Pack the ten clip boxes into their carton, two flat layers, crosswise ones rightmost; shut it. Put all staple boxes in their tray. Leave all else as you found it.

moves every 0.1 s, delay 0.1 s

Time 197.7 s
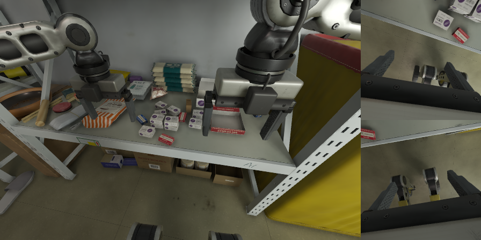C540 R527552300500600500599500490110e596509284 L449565329500600500599500490110e390519289 E505541

hold
B500500497
B500500488
B500500475
L501500500 B500500463
R501500500 B500500452
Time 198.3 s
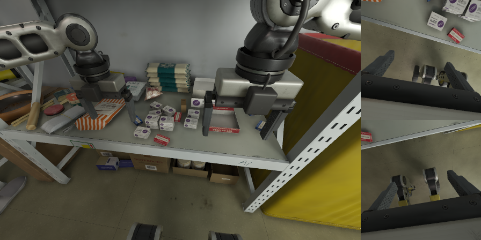C540 R528552300500600500599500488110e596509283 L451565330500600500599500488110e390519289 E505541

B500500443
B500500435
B500500429
L501500501 B500500426
B500500424
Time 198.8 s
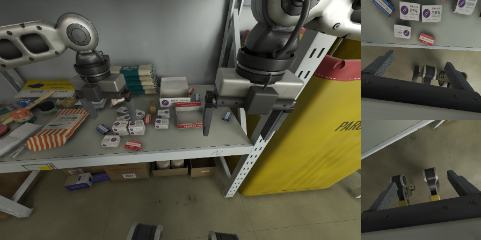C541 R532551297500600500599500489110e599508282 L455564327500600500599500489110e393518285 E505541

B500500425
B500500427
B500500432
B500500439
B500500447
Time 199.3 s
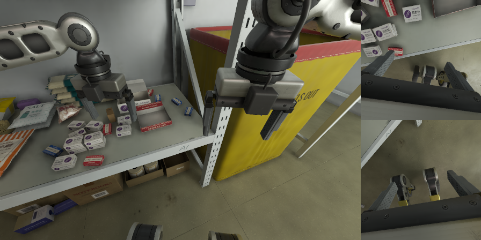C542 R532554300500600500599500488110e600511284 L455567330500600500599500488110e393522289 E505541

L499500499 B500500457
B500500468
B500500480
B501500492
R499500500 L499500500 B509500499
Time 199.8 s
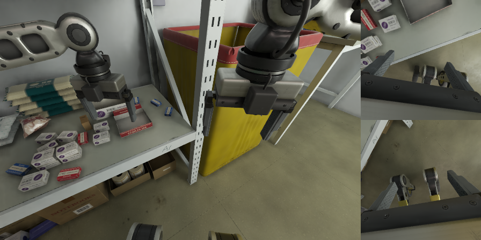C541 R532552298500600500600500492110e602509283 L454565325500600500600500492110e395519284 E505541

B523500501
B538500500
B549500500
B554500500
B552500500
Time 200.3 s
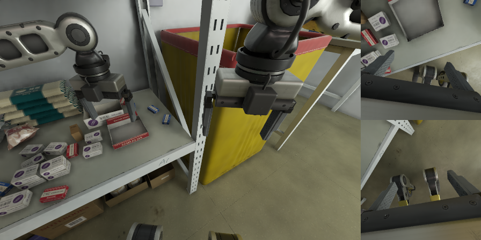C541 R527555300500600500600500491110e596511281 L449567327500600500600500492110e390522283 E505541

B544500500
B532500500
B517500500
hold
hold
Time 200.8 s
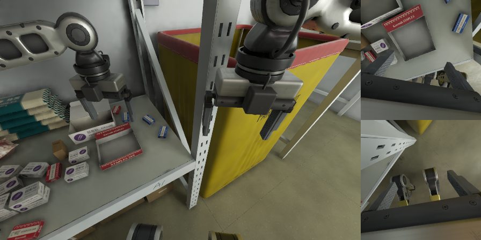C541 R529556299500600500600500491110e598513284 L451569327500600500600500491110e392524286 E505541

hold
hold
hold
E503500
E521503
E551506
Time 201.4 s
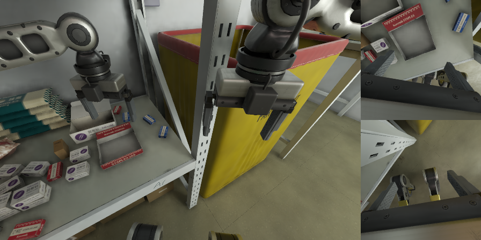C541 R530554300500600500600500490110e599511284 L452567329500600500600500490110e393521288 E506541

E585510
E610513
E619514
E609513
E582510
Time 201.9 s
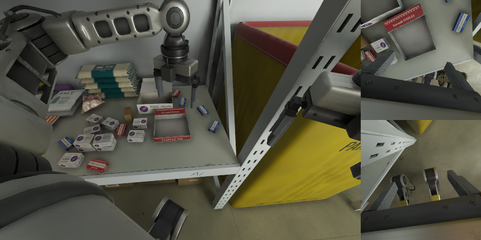C544 R555553279500600500587500450110e611510236 L496566337500600500587500450110e425521325 E534544

hold
hold
hold
hold
hold
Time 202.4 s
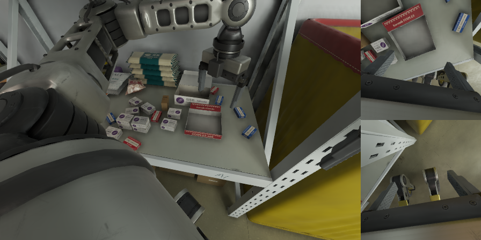C546 R566550266500600500568500427110e608507208 L527563339500600500568500427110e456517347 E547546

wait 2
L490507506500495500494
L479514512500489500484
L470520517500484500500
L466522520500482500490
L464524521500481500500
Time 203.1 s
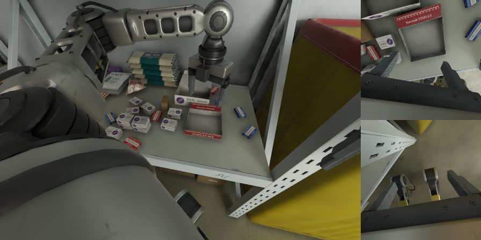C546 R566550266500600500568500427110e607507208 L517569344500600500580500440084e447521347 E547546

L464524520500481500491
L464524520500481500500
L465523520500482500494
L470520518500484500500
L476516514500488501500
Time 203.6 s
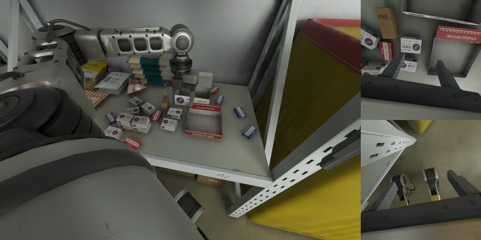C546 R570551261500600500569500428110e612508204 L500583351500600500596499473069e431528335 E547546

L487508508500493501500
L496502502
hold
hold
L501510500
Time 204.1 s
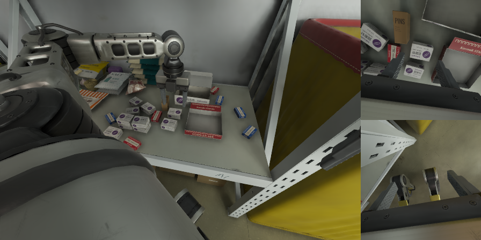C546 R570551261500600500569500428110e612508204 L496586353500600500598500482069e427529333 E547546

L501521500
L500525500
L500522500
L501516500
L501510500
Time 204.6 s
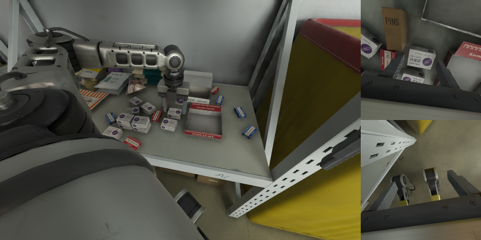C546 R570551261500600500569500428110e612508204 L496597353500600500598500482069e428531333 E547546

L500505500
hold
hold
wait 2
L500500500500500500494
hold
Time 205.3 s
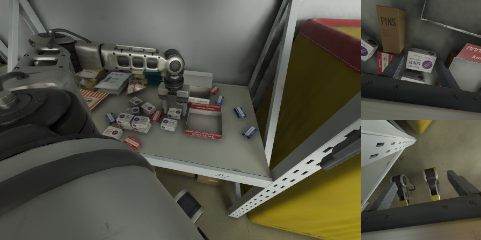C546 R570551261500600500569500428110e612508204 L496599353500600500598500482069e428531333 E547546

hold
L500500500500500500494
hold
L500500500500500500494
hold
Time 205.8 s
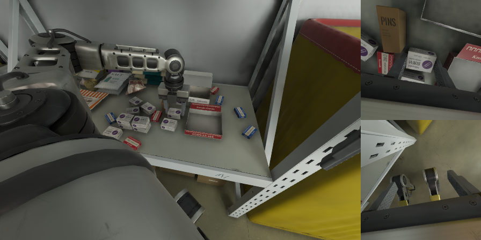C546 R570551261500600500569500428110e612508204 L496599353500600500598500482057e428531333 E547546

hold
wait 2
L500489500
L500477500
L500465501
L502460504
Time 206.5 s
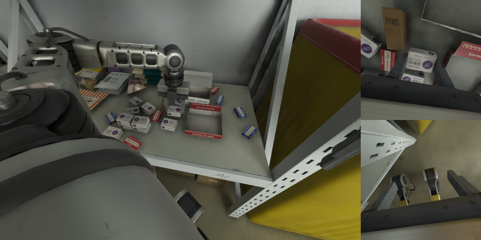C546 R570551261500600500569500428110e612508204 L496594353500600500598500482055e427531333 E547546

Re500500500 L507465515500501500500e509490505
L513475528
L516486537500501500500
L518496542
L519500544501501500500
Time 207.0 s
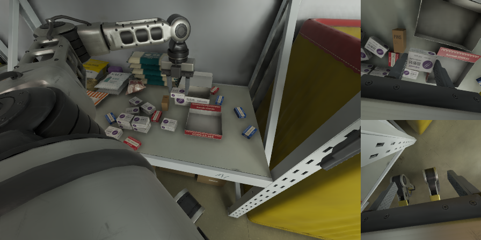C546 R570551261500600500569500428110e612508204 L501578364500600499598500480055e434526337 E547546

L519502542501501500500
L516506535501501500500
L512509526501501500500
L506507515
hold
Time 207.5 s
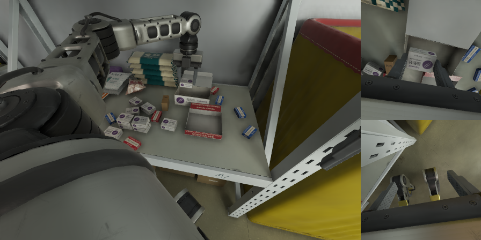C546 R570551261500600500569500428110e612508204 L509580384500600499598500479055e451526342 E547546

hold
hold
hold
L501508501
L503517501
L502525501e504505501
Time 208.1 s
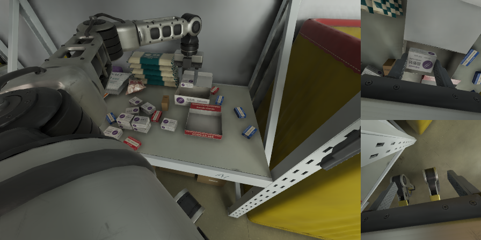C546 R570551261500600500569500428110e612508204 L510582385500600500598500479055e452527342 E547546

L501528500e503505501
L501526502
L501522503
L500516502
L500509501
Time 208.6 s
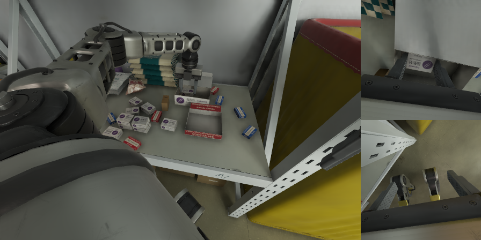C546 R570551261500600500569500428110e612508204 L511595386500600500598500479055e454531343 E547546

L500504501
L500501500
hold
hold
L500500500500500500510
L500500500500500500505
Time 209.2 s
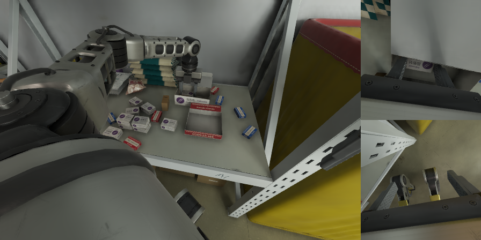C546 R570551261500600500569500428110e612508204 L511598387500600500598500478055e455532343 E547546

hold
hold
hold
hold
hold
hold
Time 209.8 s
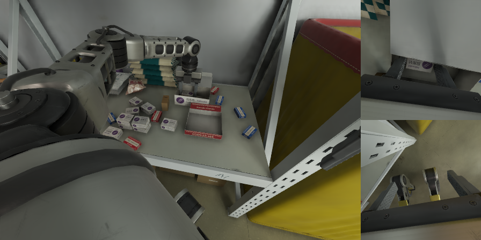C546 R570551261500600500569500428110e612508204 L511598387500600500598500479060e455532343 E547546

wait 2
L500487500
L500473499
L498462495
L495461487
L489472473500501500500
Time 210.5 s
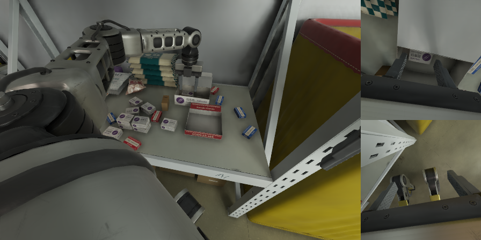C546 R570551261500600500569500428110e612508204 L510588386500600500598500478060e453529342 E547546

L483486460500502500503
L480496453499502500500
L481499451499502500503
L481500450499502500500
L480501450499502500504
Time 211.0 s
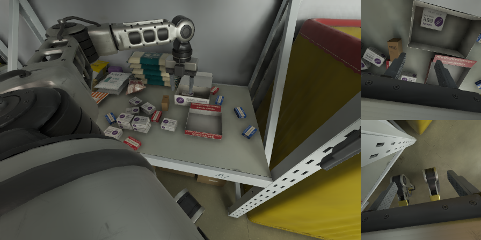C546 R570551261500600500569500428110e612508204 L502580365500600501597500476063e435528337 E547546

L480503451499502500500
L481505453499502500500
L485513462
L490519474499501500500
L495514487
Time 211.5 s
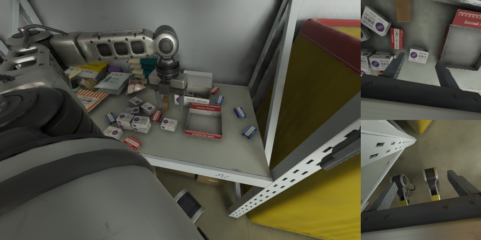C546 R570551261500600500569500428110e612508204 L492582340500600501596500472067e421530329 E547546

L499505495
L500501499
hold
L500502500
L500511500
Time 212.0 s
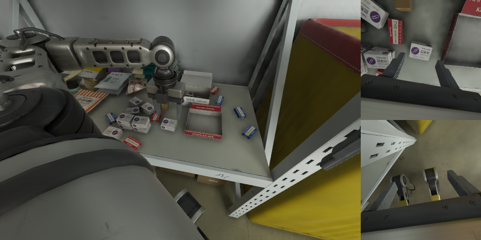C546 R570551261500600500569500428110e612508204 L491586337501600500596500472067e419530327 E547546

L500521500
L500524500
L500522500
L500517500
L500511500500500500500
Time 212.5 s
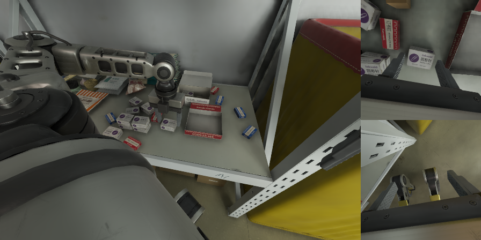C546 R570551261500600500569500428110e612508204 L491597337500600500596500472067e420531328 E547546

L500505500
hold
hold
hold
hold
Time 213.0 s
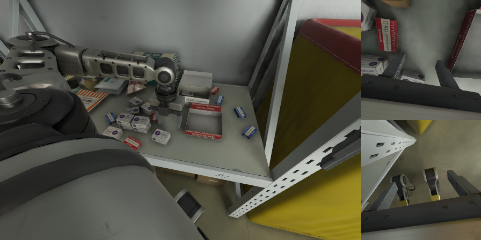C546 R570551261500600500569500428110e612508204 L491599337500600500596500472067e420531328 E547546

hold
L500486500
L500473500
L500470500
L500476500
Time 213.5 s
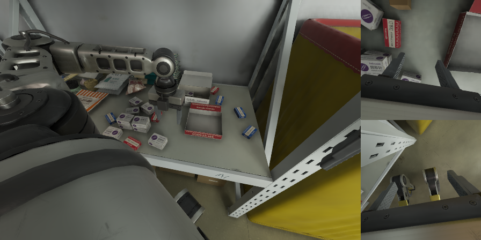C546 R570551261500600500569500428110e612508204 L491591337500600500596500472067e420531328 E547546

L500486500
hold
hold
hold
L496501490498502501500
L491500478495505502500
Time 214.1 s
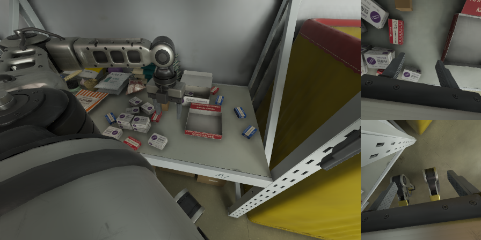C546 R570551261500600500569500428110e612508204 L491586337500600500596500472067e419530327 E547546

L486500467493507502500
L483500461492508503500
L485500466493507503500
L489500475495505502500
L494500487497503501500
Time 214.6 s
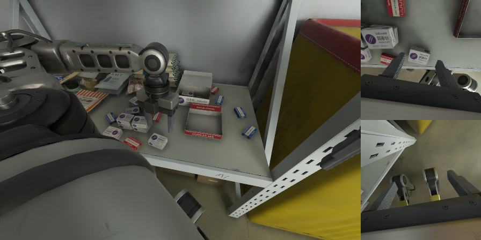C546 R570551261500600500569500428110e612508204 L484586321495599489592500460067e415530323 E547546

L498500496
hold
hold
L500511500
L499521500
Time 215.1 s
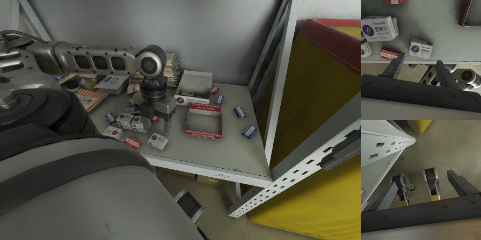C546 R570551261500600500569500428110e612508204 L482586317494599487591500458067e414530322 E547546

L499525500
L499523500500501500500
L500517500
L500510500
L500504500
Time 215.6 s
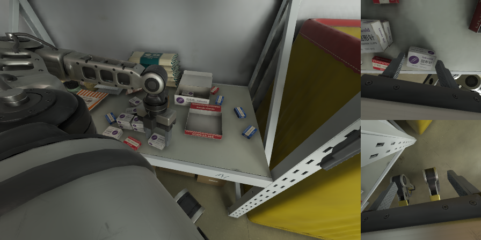C546 R570551261500600500569500428110e612508204 L482598317494599486590500457067e415531323 E547546

L500501500
hold
hold
L500500500500500500494
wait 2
L500500500500500500494
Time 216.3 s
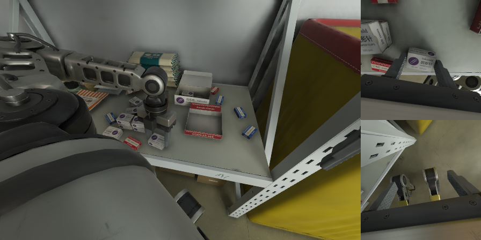C546 R570551261500600500569500428110e612508204 L482599317494599486590500457061e415531323 E547546

hold
L500500500500500500496
hold
hold
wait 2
L501485501
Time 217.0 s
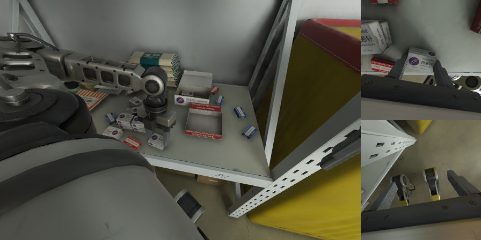C546 R570551261500600500569500428110e612508204 L482599317494599486590500457055e415531323 E547546

L503470504500499500500
L511466516500498500500
L519470529500497500500
L526481539500496501500
L530492544500496500500
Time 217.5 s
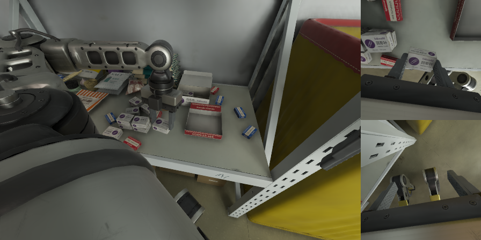C546 R570551261500600500569500428110e612508204 L488584326494599486592500461055e418530326 E547546

Re500500500 L532497546500496500500e534497522
L532498547501495500500e535496520
L532497548501495500500e538497518
L531498548501496500500e538498515
L531498548501496500500e540496513
